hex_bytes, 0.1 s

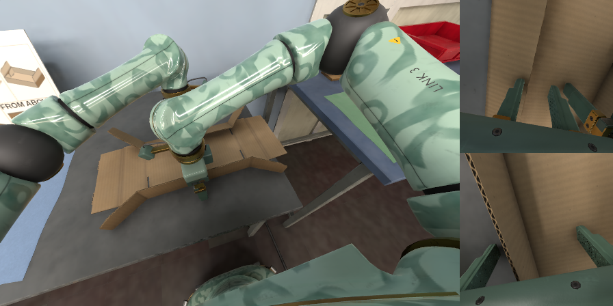R -87 385 195, -1 100 2, -33 -2 94, 109. L -122 356 317, 6 98 -18, 33 -19 -93, 35. Base. Head -17 54. Camera 399, 0 81 58, 100 0 0

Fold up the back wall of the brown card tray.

800800800800800800009800800800800800800AF4800800800800800
